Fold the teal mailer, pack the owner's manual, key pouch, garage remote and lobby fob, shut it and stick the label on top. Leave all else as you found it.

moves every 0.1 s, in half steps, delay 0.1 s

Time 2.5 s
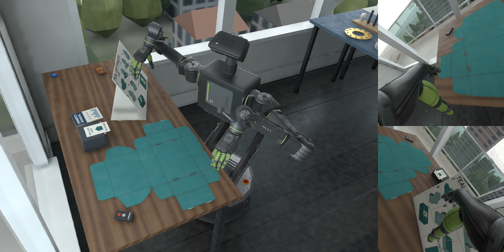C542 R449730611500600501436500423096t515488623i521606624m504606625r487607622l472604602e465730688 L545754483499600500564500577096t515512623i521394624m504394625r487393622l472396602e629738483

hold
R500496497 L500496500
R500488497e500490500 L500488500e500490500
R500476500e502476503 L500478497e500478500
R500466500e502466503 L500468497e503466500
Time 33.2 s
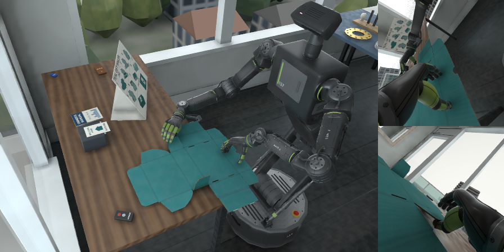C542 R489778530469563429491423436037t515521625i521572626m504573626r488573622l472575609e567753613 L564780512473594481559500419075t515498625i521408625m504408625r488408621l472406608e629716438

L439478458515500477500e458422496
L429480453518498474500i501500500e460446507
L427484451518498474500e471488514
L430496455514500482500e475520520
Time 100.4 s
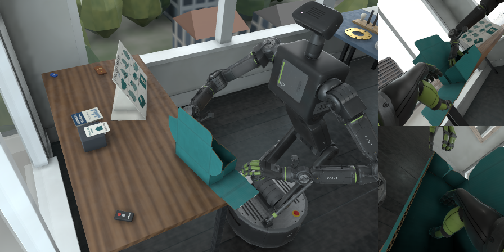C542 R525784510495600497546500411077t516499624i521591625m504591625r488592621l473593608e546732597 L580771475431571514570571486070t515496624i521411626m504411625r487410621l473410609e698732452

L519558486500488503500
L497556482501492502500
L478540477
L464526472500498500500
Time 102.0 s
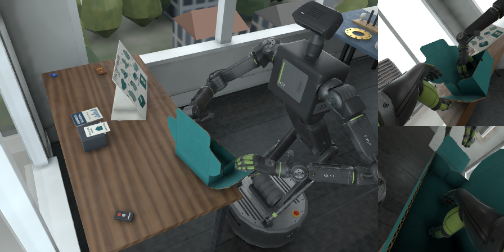C542 R525784509495600497546500411077t516500624i521591625m504592625r488592621l473593608e546732597 L567754472431570518568571482071t515497624i521411626m504411625r487410621l473410609e690725442

L448454555500518500500
L448464561500518500500
L444474566500518500500
L443486568500516500500t500497500
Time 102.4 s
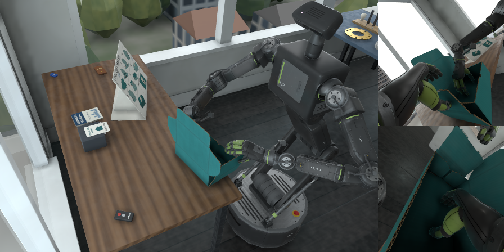C542 R525784509495600497546500411077t516500624i521591625m504592625r488592621l473593608e546732597 L557746484435571527565571473071t514497624i521411626m504411625r487410621l473410609e674721434

L443496571500512500500
L470502537
L516498478500496500500t502495501
L550502433500486500500
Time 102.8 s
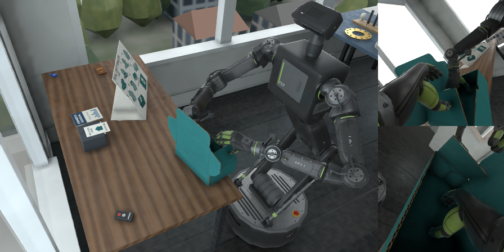C542 R525784509495600497546500411077t516500624i521591625m504592625r488592621l473593608e546732597 L549745494437571531563570468070t513496624i521411626m504411625r487410621l473410609e659723434

L564512421501482502500
L562522422501482502500t502500500
L555524430501482502500
L552504435500484500500t501501500
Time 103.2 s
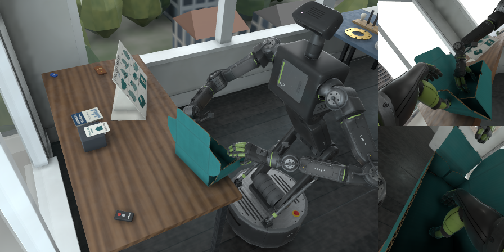C542 R525784509495600497546500411077t516500624i521591625m504592625r488592621l473593608e546732597 L562748478433570524566571477068t515493625i521411626m504411625r487410621l473410609e678721435

L548470437500490500500t500502500
L534458455
L515474479
hold
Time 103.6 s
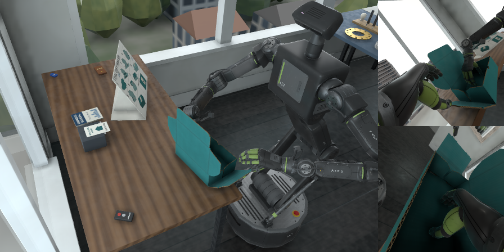C542 R525784509495600497546500411077t516500624i521591625m504592625r488592621l473593608e546732597 L571743467431570520567571481069t516495625i521411626m504411625r487410621l473410609e691713436

hold
hold
L501506492496502491500t499497500i500504500m500505500r500506500l500504500
L507514482493506483500l500504500
L508518474493506480500t500497500m500505500r500506500l499503500
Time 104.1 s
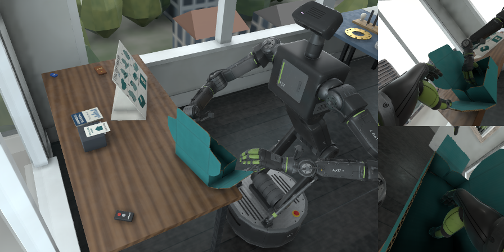C542 R525784509495600497546500411077t516500624i521591625m504592625r488592621l473593608e546732597 L572743466433572519569570480068t515495625i521412626m504412625r487411621l473411609e691709435

L508516477493504483500t500497500i500504500m500504500r500503500l499499499
L506512481494502485500t500497500
L507510485496502488500t500497500l499494498
L505508486496502488500t500499500l499492498
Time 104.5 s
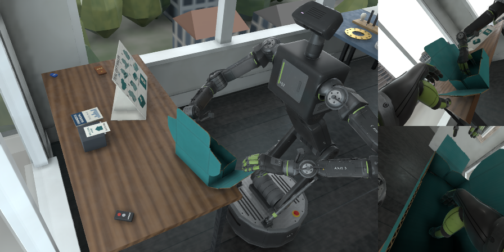C542 R525784509495600497546500411077t516500624i521591625m504592625r488592621l473593608e546732597 L574747461443581518576559474059t515491625i521417626m504418625r487417621l474417611e687697430

L505510486496504488500t500494500i500504500m500502500
L505510484495504486500t500500499i500501500m500501500l499501499
L509516481495504484500t500499500m500499500l500505500
L508518477494504482500m500499500l500504500
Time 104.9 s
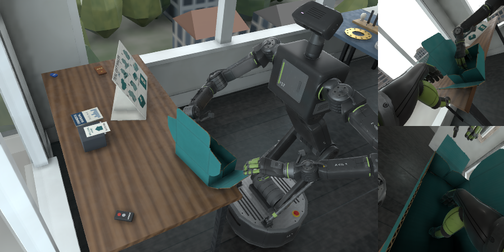C542 R525784509495600497546500411077t516500624i521591625m504592625r488592621l473593608e546732597 L576749458451586517580552470052t515487625i521420626m504419625r487417621l473412609e686692429

L510520476492504479500
L512526472491506474500
L512534469490506470500
L507550475492504476500
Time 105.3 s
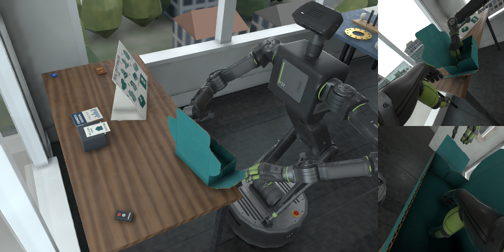C542 R525784509495600497546500411077t516500624i521591625m504592625r488592621l473593608e546732597 L579754452465593513586537465055t515488625i521419626m504418625r487417621l473416609e683689428

L501566487495504486500
L496582501498502497500
L488586511500502503500
L474562526502512506500
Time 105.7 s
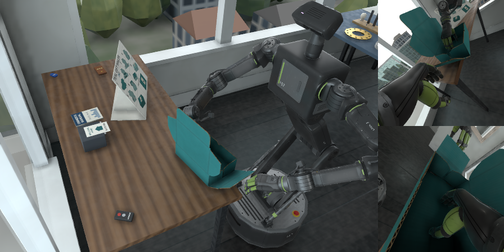C542 R525784509495600497546500411077t516500624i521591625m504592625r488592621l473593608e546732597 L580768449476597511588526461055t515488625i521419626m504418625r487417621l473416609e676691427

L459530539504524509500
L451514545504530509500
L450510547506532508500
L449502545510534510500
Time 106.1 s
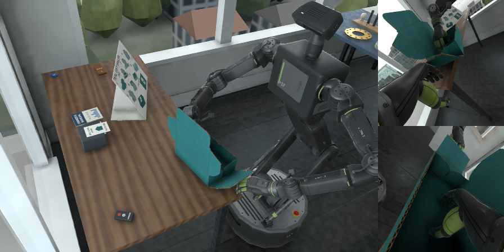C542 R525784509495600497546500411077t516500624i521591625m504592625r488592621l473593608e546732597 L573777456473595517580532450055t515488625i521419626m504418625r487417621l473416609e667701426

L450496544511532512500
L455488540515526517500
L461480538520522520500
L469470532524514522500
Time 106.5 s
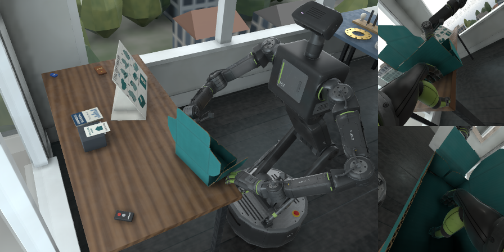C542 R525784509495600497546500411077t516500624i521591625m504592625r488592621l473593608e546732597 L562777466469590531563544436054t515488625i521419626m504419625r487417621l473416609e656709428

L474462526528508524500
L481452521529504526500m500498500
L483450520527500523500
L474462532
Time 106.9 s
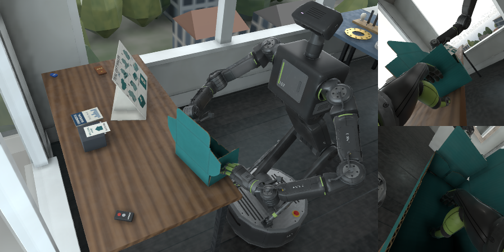C542 R525784509495600497546500411077t516499624i521591625m504592625r488592621l473593608e546732597 L557768472457575550548566443054t515488625i521419626m504419625r487417621l473416609e654717431

L464480546500500500500i500498500
L462492550491500491500
L464502546484500485500i500493500
L473512534475500479500i500494500
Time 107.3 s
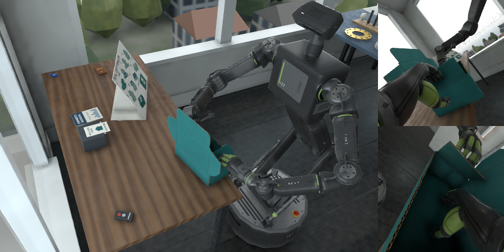C542 R525784509495600497546500411077t516499624i521591625m504592625r488592621l473593608e546732597 L551762479455572553547570445053t515488625i521422625m504418625r487417621l473416609e650718432

L481516521470500475500
L486514515470500475500i499500500
L490514510470500475500i500501500
L494518505468500474500i500502500
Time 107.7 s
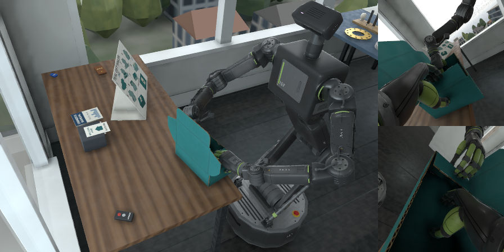C542 R525784509495600497546500411077t516500624i521591625m504592625r488592621l473593608e546732597 L547766485468587538556549434056t515488625i521417625m504418625r487417621l473416609e640708431

L497520502471500477500m500501500
L497514500482500486500
L499506498492498493500
Lm500501501
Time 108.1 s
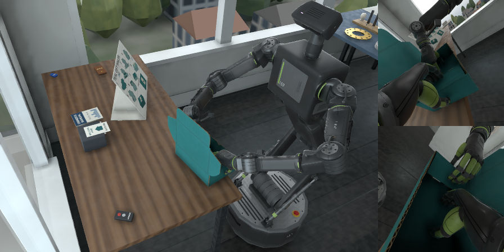C542 R525784509495600497546500411077t516500624i521592625m504592625r488592621l473593608e546732597 L546769485483596521562527426055t515488625i521418625m504418625r487417621l473416609e629695431

L500500500500500500500
hold
hold
L501510494487500489500m500502500
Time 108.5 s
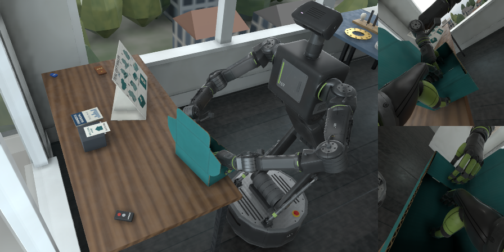C542 R525784509495600497546500411077t516500624i521592625m504592625r488592621l473593608e546732597 L547770485483597520563526427055t515488625i521418625m504417626r487417621l473416609e629694432

L502518489475500479500
L498518487465500483500
L495516484463500490500
L496516481474498494500
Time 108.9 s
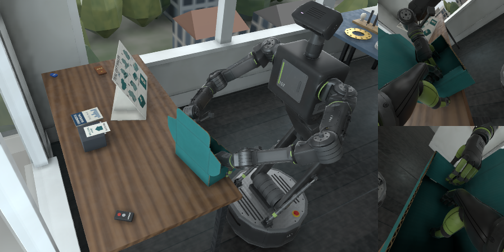C542 R525784509495600497546500411077t516500624i521592625m504592625r488592621l473593608e546732597 L547773482493600505564508424055t515488625i521418625m504417626r487417621l473416609e620684435

L493520480488498497500
L491528481500500497500m500502499
L491530484508500497500
L495520489
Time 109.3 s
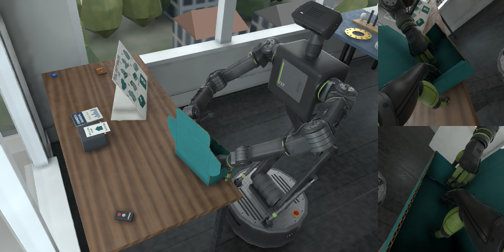C542 R525784510495600497546500411077t516500624i521592625m504592625r488592621l473593608e545732597 L546777479496600494565498424055t515488625i521418625m504418625r487417621l473416609e615681439

hold
L499502498m499502500
hold
Lt500495500m499501501r500505500l500504500
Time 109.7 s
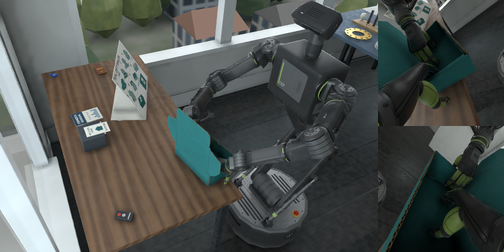C542 R525784509495600497546500411077t516500624i521592625m504592625r488592621l473593608e546732597 L545779477496600496565500424055t515488625i521418625m504418625r487417621l473416609e616685438

Lm500500501
Lr500505500l500504500
Lt500496500i500500501r500499500l500504500
Lt500496499i500500501l500504500
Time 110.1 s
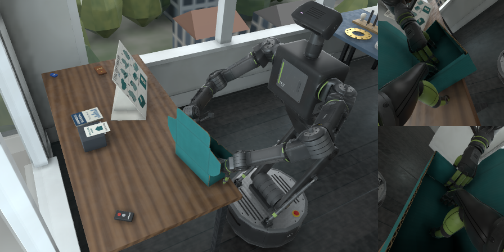C542 R525784509495600497546500411077t516500624i521592625m504592625r488592621l473593608e546732597 L545780477496600496565500424051t515484625i521418625m504417626r487419621l473420609e616685438

Lt500496500i500501500l500504500
Lt500496500i500499500l500504500
Lt500497500i500498499l500499500
Lt500496500
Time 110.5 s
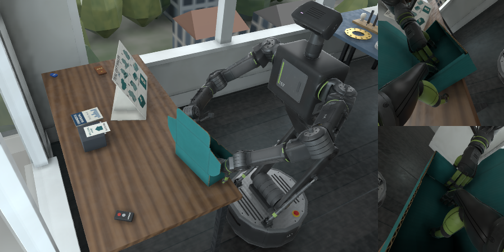C542 R525784509495600497546500411077t516500624i521592625m504592625r488592621l473593608e545732597 L545780477496600496565500424047t515479625i521417626m504417626r487418621l473423609e616685438

Lt500496500
hold
Lt500497500l500499500
Lt500497500
Lt500497500
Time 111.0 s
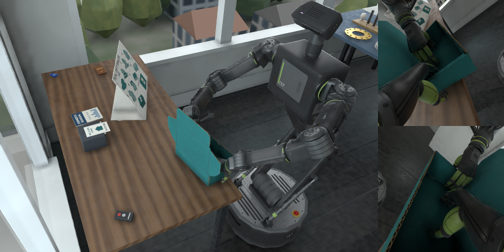C542 R525784509495600497546500411077t516500624i521592625m504592625r488592621l473593608e545732597 L545780477496600496565500424043t515474625i521415625m504417626r487418621l473421609e616685438

Lt500497500
Lt500497500
Lt500497500
Lt499497500
hold
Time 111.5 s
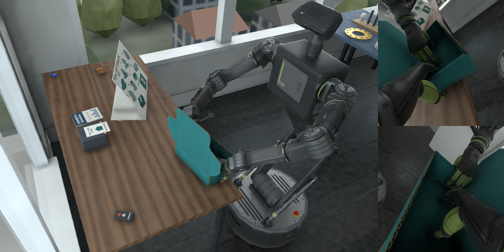C542 R525784509495600497546500411077t516500624i521592625m504592625r488592621l473593608e545732597 L545780477496600496565500424039t516469625i521415625m504417626r487418621l473421609e616685438

Lt500498500
Lt500497500
Lt500497500
Lt500497500
Lt500497500
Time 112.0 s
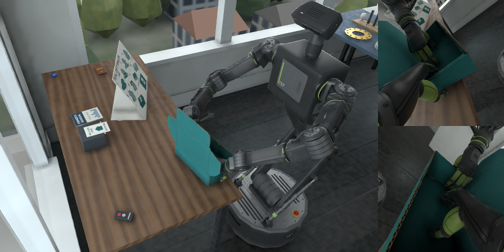C542 R525784509495600497546500411077t516500624i521592625m504592625r488592621l473593608e545732597 L545780477496600496565500424035t515465625i521415625m504417626r487418621l473421609e616685438

Lt500497500
Lt500497500
Lt500497500
Lt500497500
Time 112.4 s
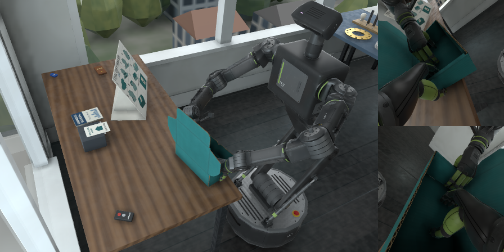C542 R525784509495600497546500411077t516500624i521592625m504592625r488592621l473593608e545732597 L545780477496600496565500424031t515462625i521415625m504417626r487418621l473421609e616685438

Lt500497500
Lt500500499i500501500l499499500
Lt501489495i500507500m500504499r500502500
Lt502478490i499513499m500508498r500503500l499500500
Lt503472486i499517498m500510498r500505500l500501500
hold
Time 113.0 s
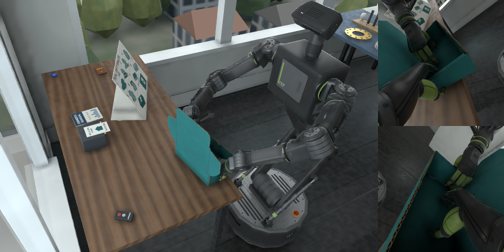C542 R525784509495600497546500411077t516500624i521592625m504592625r488592621l473593608e545732597 L545780477496600496565500424026t515459623i521418625m504418625r487418621l472420609e616686438

Li500514499r500505500
hold
Lr500505500
hold
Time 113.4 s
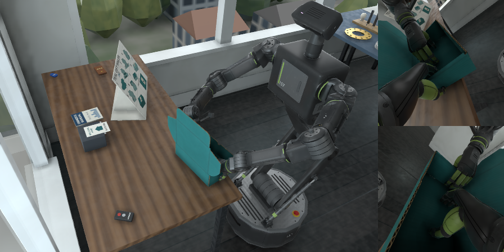C542 R525784509495600497546500411077t516500624i521591625m504592625r488592621l473593608e545732597 L545780477496600496565500424023t515458623i521421625m504420625r487420622l472421609e616686438

Lt503476489i500511499
Lt501488495i500505499m500503499r500502500
Lt500501500i500499500m500499500r500499500
Ll500502500
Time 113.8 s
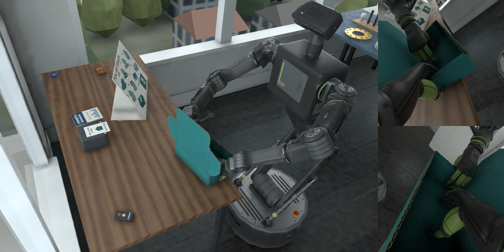C542 R525784509495600497546500411077t516500624i521591625m504592625r488592621l473593608e545732597 L545780477496600496565500424022t515458623i521421625m504420625r487421622l472421609e616686438

Lr500499500l500504500
Ll500507500
hold
Lt500497499
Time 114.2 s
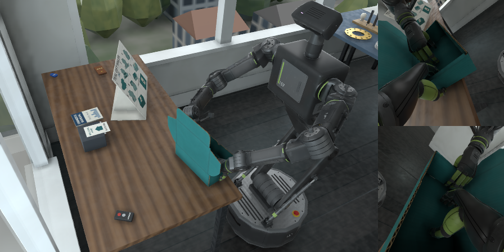C542 R525784509495600497546500411077t516500624i521592625m504592625r488592621l473593608e546732597 L545780477496600496565500424026t515461624i521420625m504419625r487420622l472426609e616685438

Lr500502500l500504500
L502500499t500496499r500505500
L503500498r500507500
Lt500495499l501505500
Lt500495498r500507499
L503500498m500501500r501508499
Lt501494498m500504500r501508499l501505499
Lt500502500i500505500m500505500r501503499l501501499
Lt500504500r500501499
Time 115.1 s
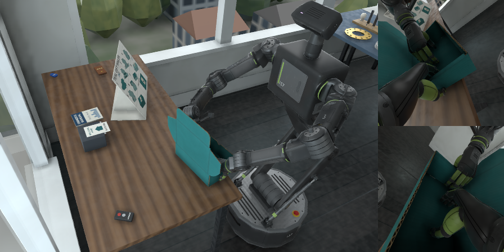C542 R525784509495600497546500411077t516500624i521592625m504592625r488592621l473593608e545732597 L545780477496600496564499423026t515461624i521420625m504420625r487423622l472427610e616685438

Li500501500m500499500l500499500
Lt501491497i500505499m500503499r500502500l500498500
Lt503479492i500512498m501506499r501503500
Lt504472487i499517497m501509498r501504499
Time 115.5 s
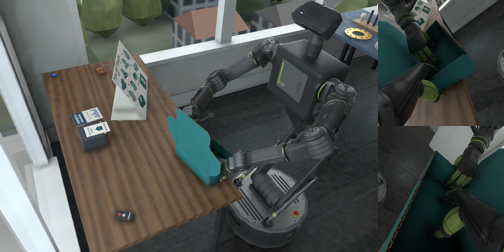C542 R525784509495600497546500411077t516500624i521592625m504592625r488592621l473593608e545732597 L545779477496600496565500424027t515463623i521421625m504421625r487422622l473426609e616685438

Lt503476488m500509498r500505499
Lt503477489m500509498r500505499l500501500
Lr500505500
hold
